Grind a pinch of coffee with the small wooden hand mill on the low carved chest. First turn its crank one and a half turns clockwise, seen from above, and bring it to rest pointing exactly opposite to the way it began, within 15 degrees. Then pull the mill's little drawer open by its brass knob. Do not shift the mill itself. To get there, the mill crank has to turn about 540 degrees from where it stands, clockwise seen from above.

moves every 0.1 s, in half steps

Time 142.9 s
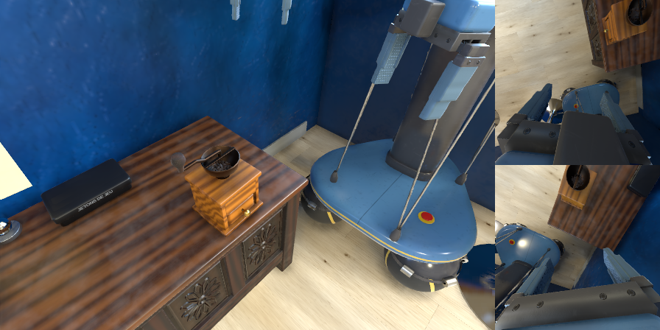C544 R501548414491599493402492518094e572514455 L551556343485599496469499595094e634513372

R500500500500500500460
R494500483499498501460
R483500457496496504460
R474498431495492509500
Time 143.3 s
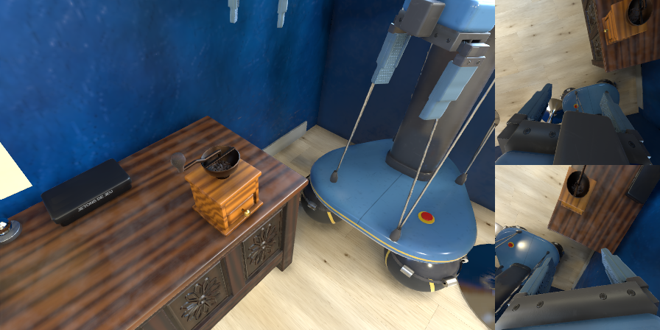C544 R499548407489599492402490516080e570514454 L551556343485599496469499595094e634513372

R468498412493490510460
R462498400490488510460
R461498393489488512460
R461498391488488513460
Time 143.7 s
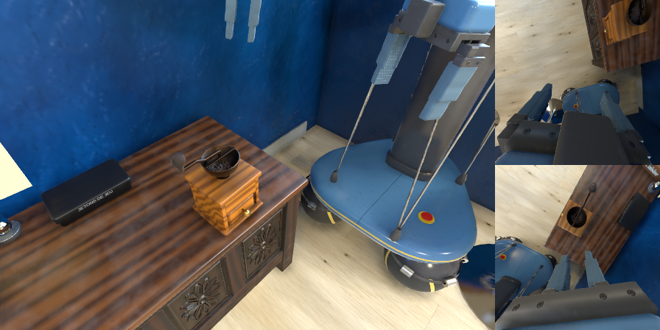C544 R490548384481597484402482508023e560513446 L551556343485599496469499595094e634513372

R461498391489486514470
R461498393490486513500
R461498396489488512500
R462498403489490512500
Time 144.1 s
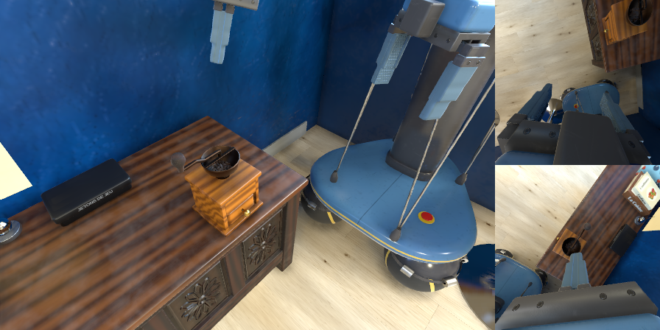C544 R482548361475593475404474500000e551510434 L551556343485599496469499595094e634513372

R468498412490490510500
R473496421492490509500
R474496431493492507500
R479498441495494509500
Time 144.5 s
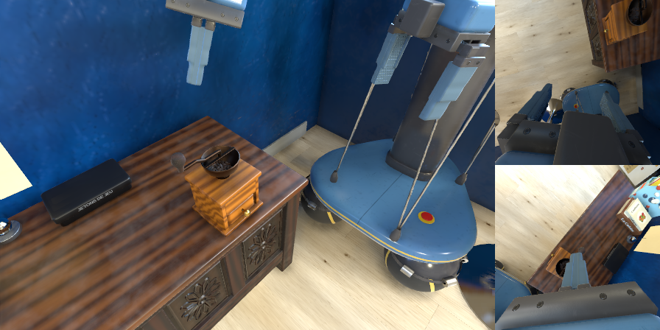C544 R475547344471590468406468495000e544505424 L551556343485599496469499595094e634513372

R480498451495494509500
R486498468
R495498487
hold
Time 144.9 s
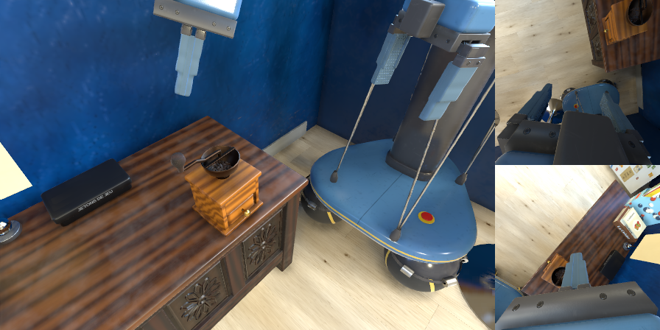C544 R473547338469589466407465494000e542502419 L551556343485599496469499595094e634513372

hold
hold
hold
R500502500
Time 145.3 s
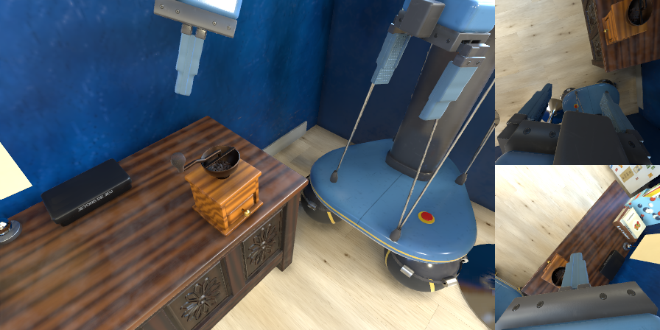C544 R473547338469589466407465494000e542502420 L551556343485599496469499595094e634513372

R500508500500498500500e500510500 L500508500e500508500
R500520500e500524500 L500522500e500522500
R500534500e500536500 L500534500e500536500
R500546500e501542501 L500546500e501542501
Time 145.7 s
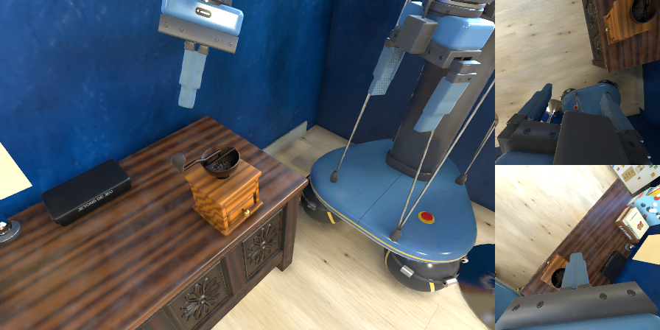C544 R473553338469589466407465493000e542507420 L551562343485599496469499595094e634518372

R500552500e501542501 L500552500e503542500
R500546500e501540501 L501546501e501540501
R500538500e500540500 L501538501e500540500
R500538500e500542500 L500538500e500540500
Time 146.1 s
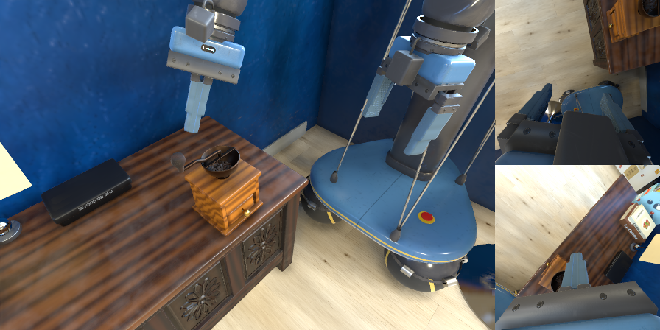C544 R473564338469589466407465493000e542516420 L551572343485599496469499595094e634527372

R500540500e501542501 L500540500e500540500
R500540500e501540501 L500540500e500540500
R500538500e501540501 L500538500e500540500
R500540500e501540501 L500538500e500540500
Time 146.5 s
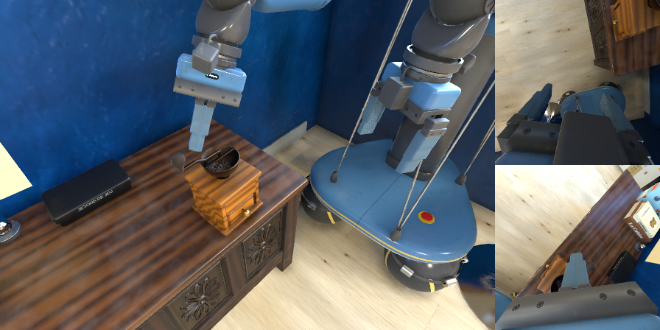C544 R473573338469589466407465493000e542525420 L551581343485599496469499595094e634536372

R500534500e500540500 L500534500e500540500
R501522501e500538500 L500524500e499538499
R500508500
hold
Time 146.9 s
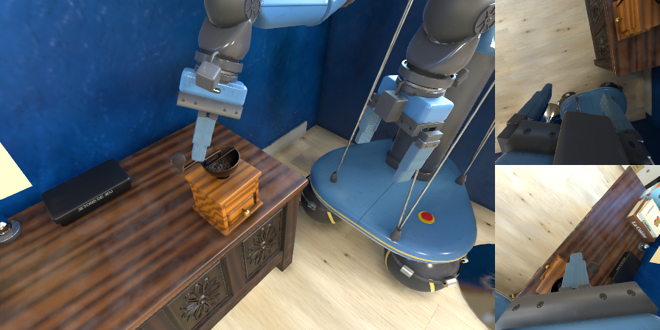C544 R473577338469589466407465493000e542533420 L551585343485599496469499595094e634544372

hold
R501502501 L501502501
hold
R497506500
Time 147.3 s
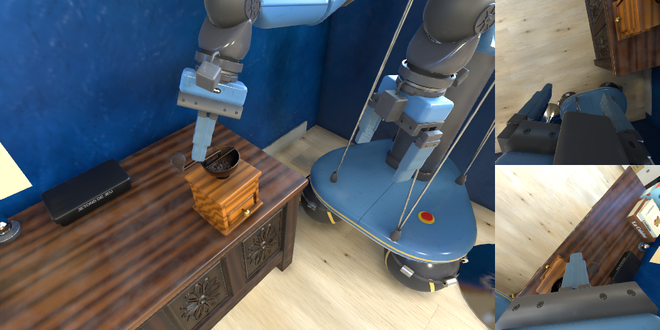C544 R473577338469589466407465493000e542532420 L551586343485599496469499595094e634543372

R482538499499502501500
R463568498499504501500
R452558507499506501500
R447532521499506501500
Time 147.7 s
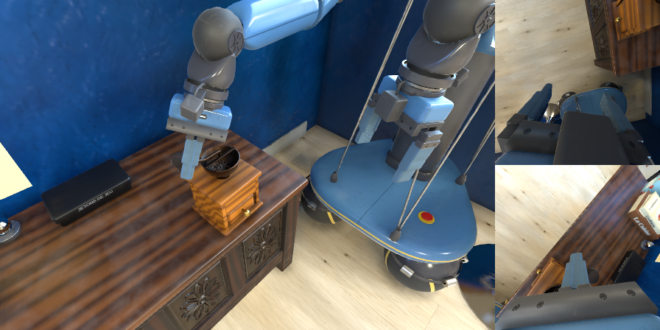C544 R465589339467588466407464496000e538530418 L551586343485599496469499595094e634543372

R442512544500508500500
R439500567500510500500
R448498583500510500500
R463496591501510499500 L500500500
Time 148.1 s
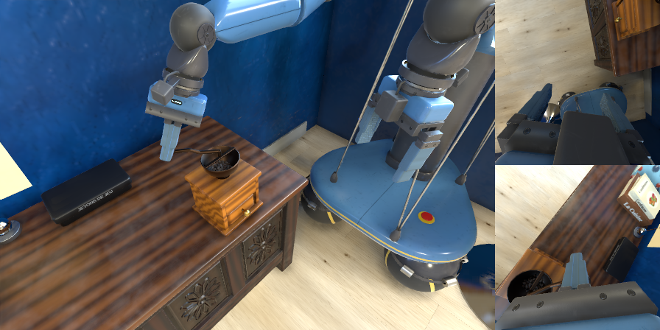C544 R453589354465588469407464503000e534530423 L551586343485599496469499595094e634543372

R484496598503510497500
R504496600503510497500
R528498596503508497500
R546500588503506497500
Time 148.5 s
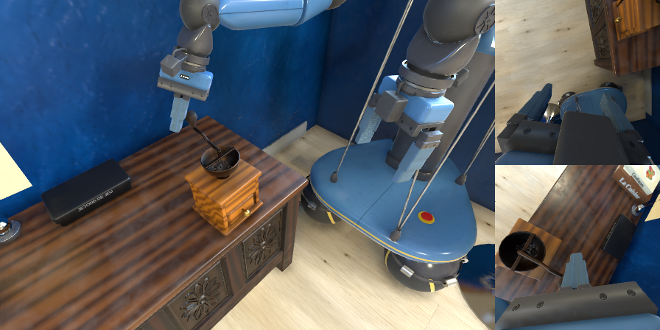C544 R456588376465590472406466508000e541537435 L551586343485599496469499595094e634543372

R564502575504504496500
R578502560504502496500
R590502542504498496500
R598504522506494494500
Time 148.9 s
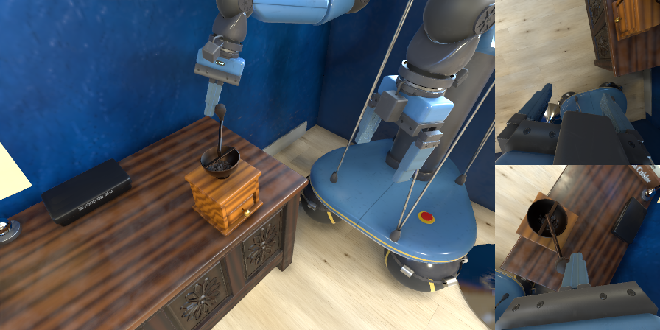C544 R474588388468591475405469508000e557543445 L551586343485599496469499595094e634543372

R599506498504490496500
R597508476503488497500
R589508455503486497500
R579506437500484497500
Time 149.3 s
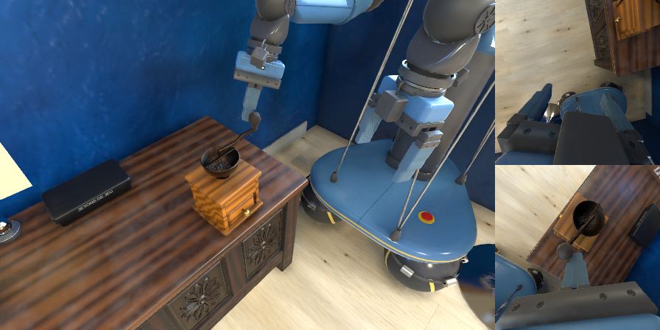C544 R494590381472593474404471498000e567544451 L551586343485599496469499595094e634543372

R562504421499484499500
R545504410499484501500
R525504402496486502500
R505504399496490502500
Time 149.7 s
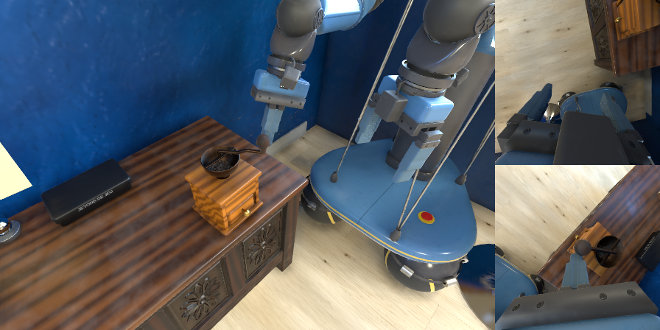C544 R502591361474592470405470488000e564543445 L551586343485599496469499595094e634543372

R481502401496494502500
R461498408494496503500
R443498421494500503500
R428498434494502503500
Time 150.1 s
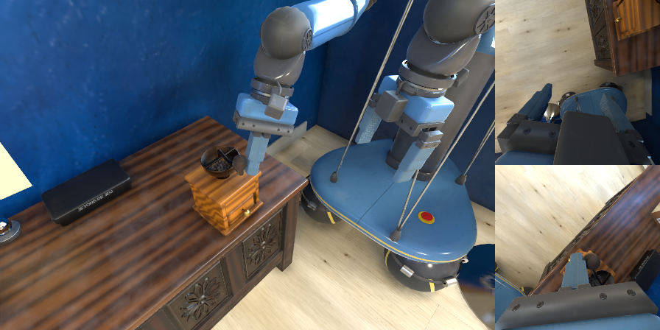C544 R492591341473590467406467487000e554539429 L552586343485599496469499595094e634543372

R413496453494506503500
R403494471496508504500
R399492495496508504500
R401492517497510503500
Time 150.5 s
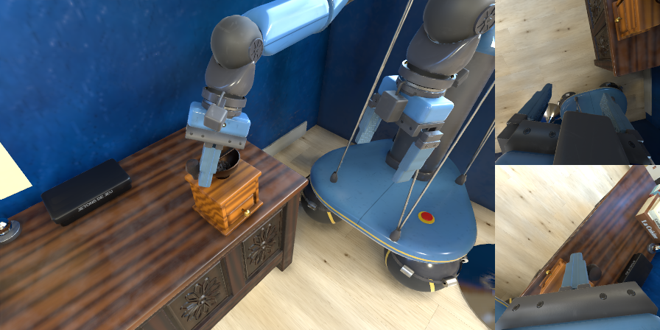C544 R471590336469589466406465494000e542531418 L551586343485599496469499595094e634543372

R408494539497510503500
R416494556499510501500
R432494574500512500500
R448494586500512500500
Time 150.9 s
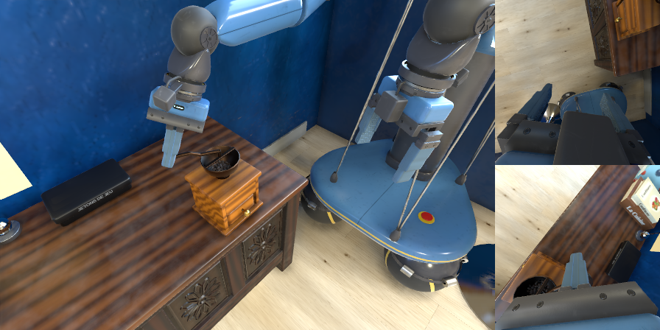C544 R454589350466588468406465502000e534529421 L551586343485599496469499595094e634543372

R470496596501510499500
R490496601501510499500
R511496599504508498500
R531498595506508497500
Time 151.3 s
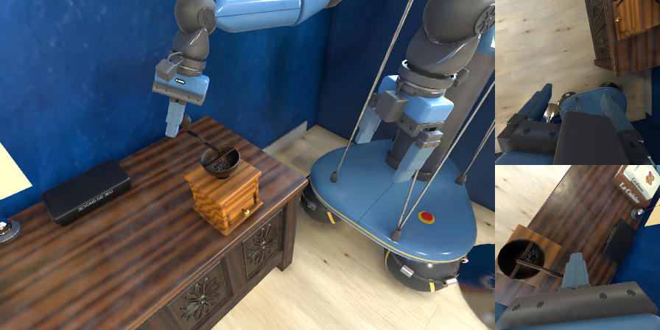C544 R454588372465589472406466508000e539535432 L551586343485599496469499595094e634543372

R550500586504506496500
R568502573504502496500
R582502556504500496500
R591504537504498496500
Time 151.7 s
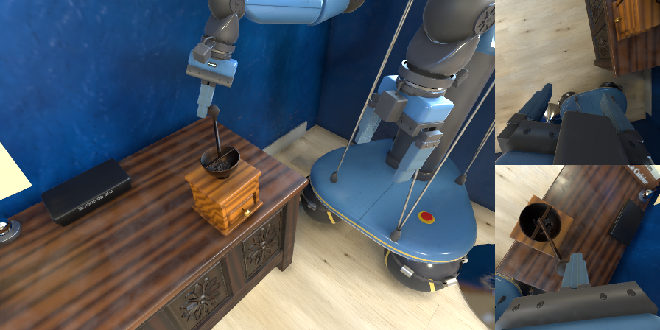C544 R469588387468591475405469508000e553542444 L551586343485599496469499595094e634543372

R594506515504494496500
R590506498504492496500
R570504487503492497500
R548504485500494497500
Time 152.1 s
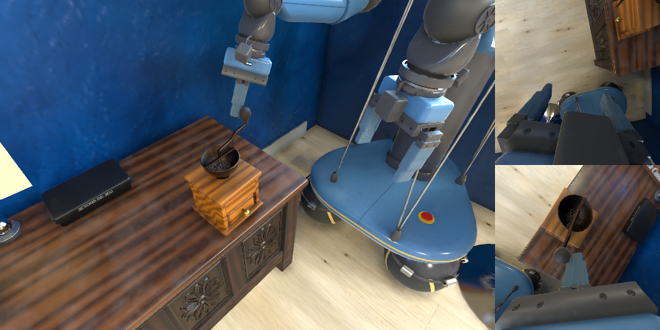C544 R486589386470592475405470503000e565544450 L552586343485599496469499595094e634543372

R525502491500496497500
hold
hold
hold
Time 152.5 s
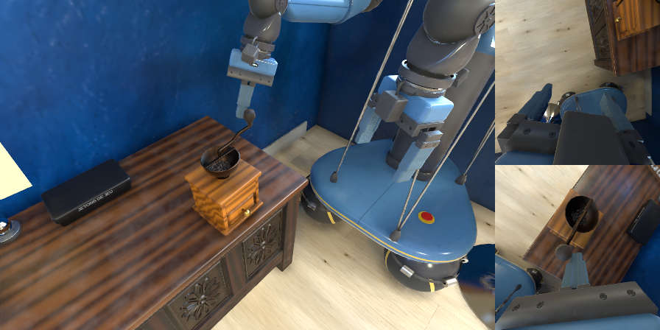C544 R489589386472593475404471502000e567544451 L551586343485599496469499595094e634543372

R497476509 L472506501499522507460
R493454519 L441512501500546514460
R499444521499502501500 L429514502499554518460
R509444522499506504500 L425514500498556520500
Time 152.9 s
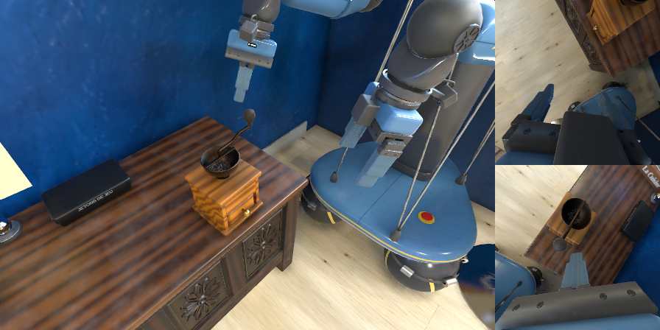C544 R488579390470592474405470503000e567544452 L539589343474597502502498600080e629543370

R516454535499508504500 L422514500493556521460
R522466546499508504500 L421514502491554524461
R524480548499508504500 L419516503491552527500
R521494542500506503500 L418516502488552527500
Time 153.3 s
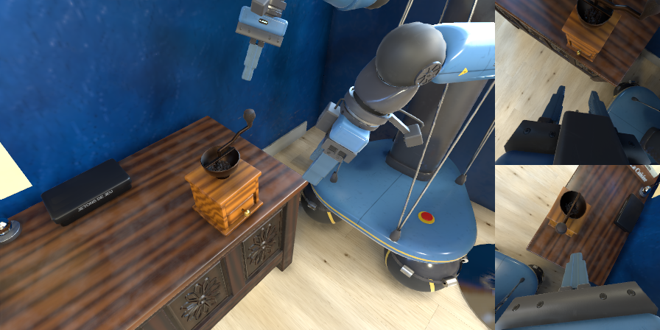C544 R493573399466591475406467509000e574544457 L521592344459591510541509591040e621540367

R510500524500504503500 L419514501485548527500
L425512500485542527500
R500500500 L436510500486534523500
L448508500488526519500
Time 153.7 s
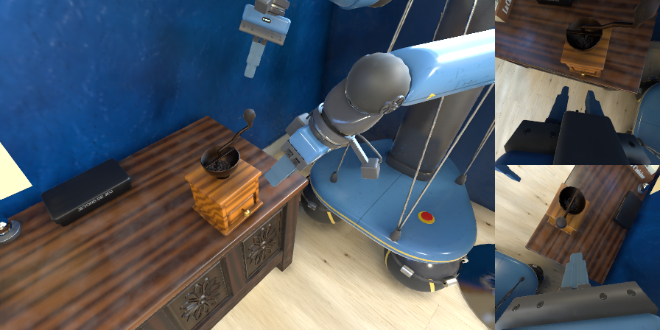C544 R494573401465590476406466510000e577544459 L505595343447584514563527573034e612537364

L470504502492514512500
hold
L500498500
hold
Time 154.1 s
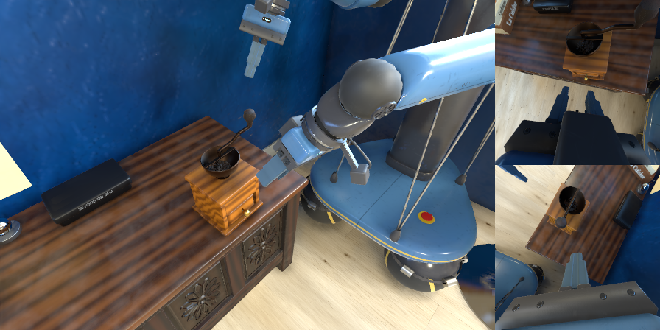C544 R494573401465590476406466510000e577544459 L503595344445582514565531570034e609536363

L500500500
R500508500e499508499 L500508500e500508500
R500522500e499522499 L500522500e500522500
R500534500e499536499 L500534500e500534500
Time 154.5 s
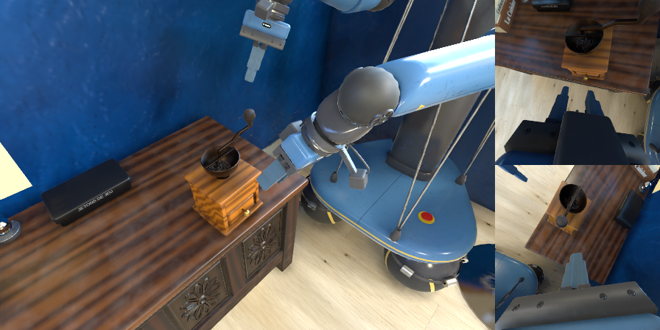C544 R494576401465590476406466510000e577546459 L503599344445582514565531570034e609538363

R500544500e500540500 L500544500e499540499
R500550500e501540501 L500550500e499540499
R500544500e500540500 L500544500e499538499
R501540499e500540500 L500540500e500538500
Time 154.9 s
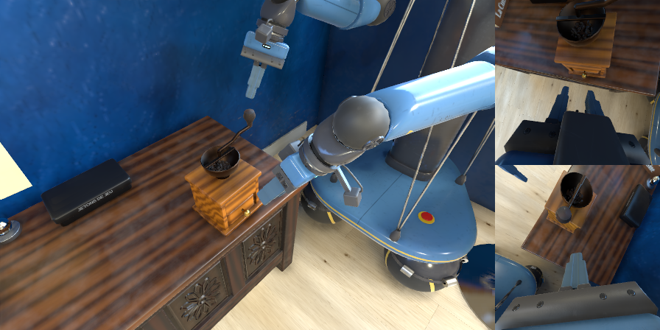C544 R494587401465590476406466510000e578555459 L503609344445582514565531570034e609547363

R501540499e500540500 L500540500e500540500
R501538501e499540499 L500538500e500540500
R501538501e499540499 L500536500e500540500
R500540500e499540499 L500540500e500540500
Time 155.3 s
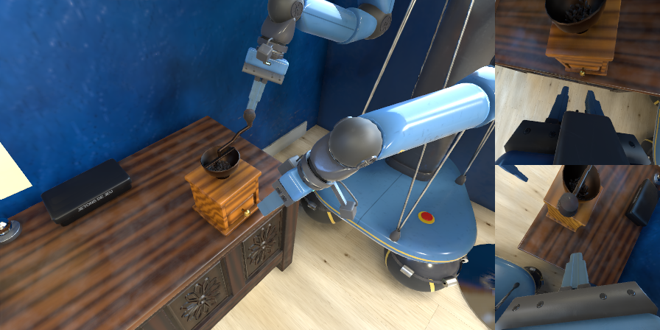C544 R494596401465590476406466510000e578564459 L503618343445582514565531570034e609556363

R500540500e499540499 L500540500e500540500
R500534500e499540499 L500536500e500540500
R500526500e496540496 L500526500e501540501
Re496524496 L501512501e501526501
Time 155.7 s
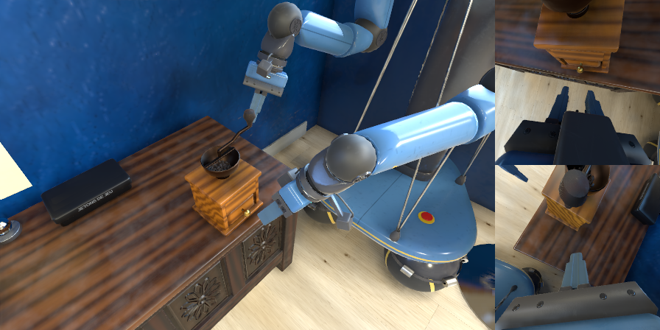C544 R494603401465590476406466510000e577573459 L503626343445582514565531570034e609565363

hold
hold
R501502501
hold
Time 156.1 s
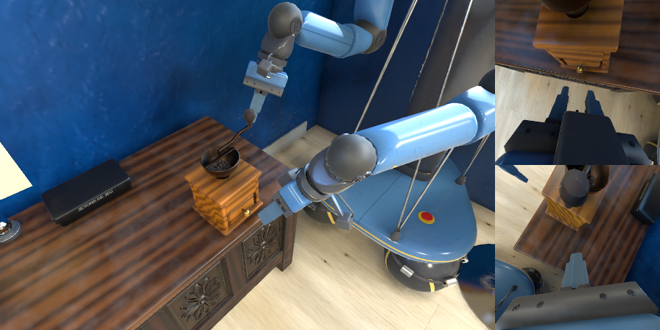C544 R494603401465590476406466510000e577574459 L503625344445582514565531570034e610566363

R500502500500500500540
R500500500500500500540 L483514509
R500500500500500500540 L462530519
R500500500500500500540 L455534524
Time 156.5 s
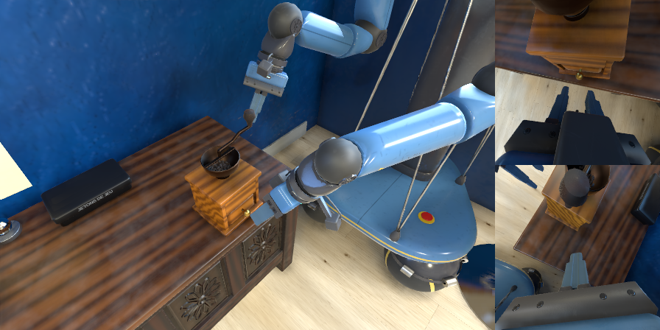C544 R494603401465590476406466510005e577574459 L498630346445582514565531570034e605564363

R500500500500500500540 L458534524
R500500500500500500540 L467528521
R500500500500500500540 L475520515
R500500500500500500540 L487510507
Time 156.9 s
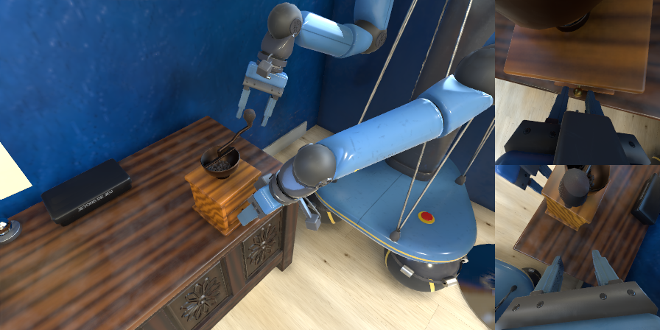C544 R494603401465590476406466510062e577574459 L491636350445582514565531570034e595558362

R500500500500500500539 L496502502
hold
hold
L500500500500500500494
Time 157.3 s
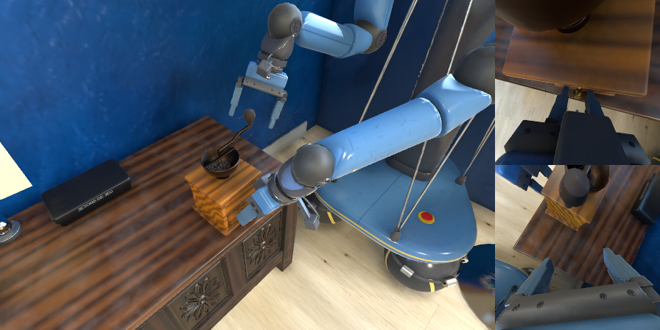C544 R494603401465590476406466510094e577574459 L491636350445582514565531570034e594557362

hold
hold
hold
L500500500500500500494
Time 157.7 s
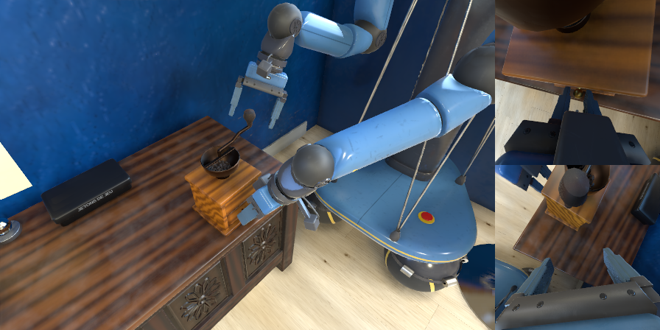C544 R494603401465590476406466510094e577574459 L490636350445582514565531570022e594557362

hold
L501498501500500500494
hold
L500500500500500500494
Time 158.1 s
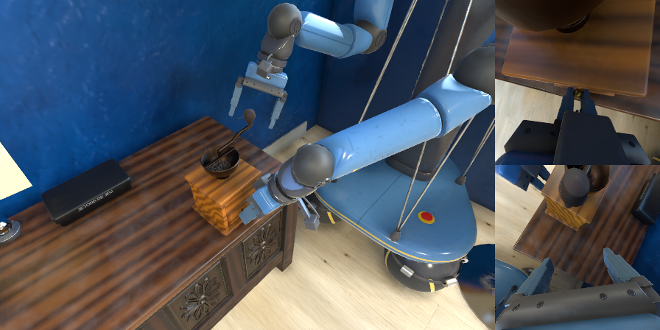C544 R494603401465590476406466510094e577574459 L491636350445582514565531570016e594557362

hold
hold
L503500497
L510500493
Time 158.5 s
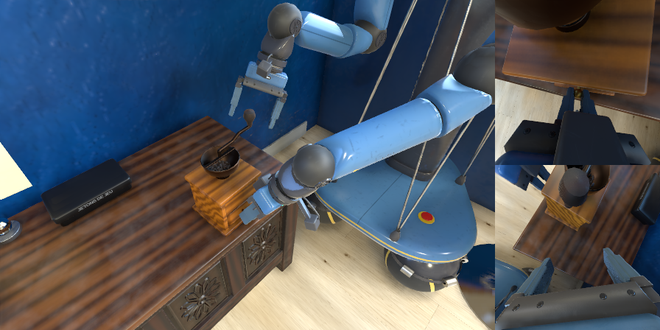C544 R494603401465590476406466510094e577574459 L491636350445582514565531570016e594558362

L517500485
L522500480
L526500475
L529500472
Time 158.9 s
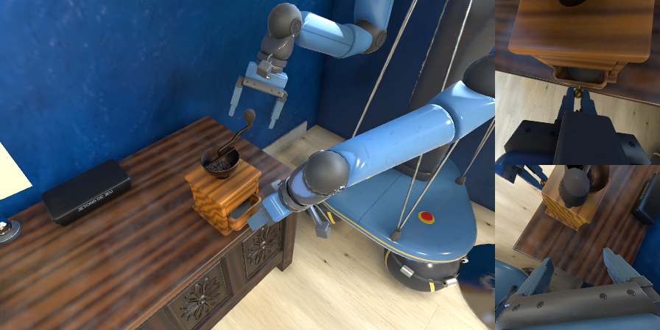C544 R494603401465590476406466510094e577574459 L496636345445582515565531570016e599560361

L529500472
L525500477
L521500481
L517500485
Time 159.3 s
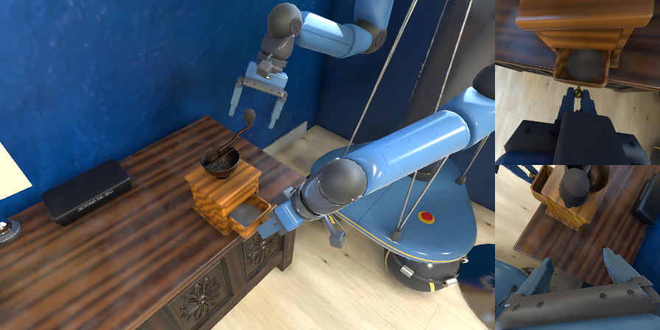C544 R494603401465590476406466510094e577574459 L501636340445582514565531570016e604563360

L512500490
L507500493
L503500497501500499500
hold
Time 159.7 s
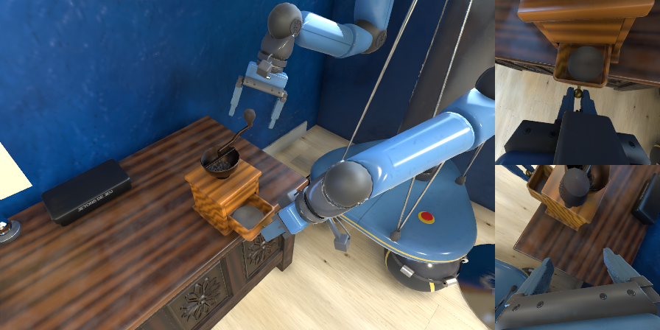C544 R494603401465590476406466510094e577574459 L503636339445582515565531570016e605564360

hold
L500500500500500500540
L500500500500500500540
L500500500500500500540
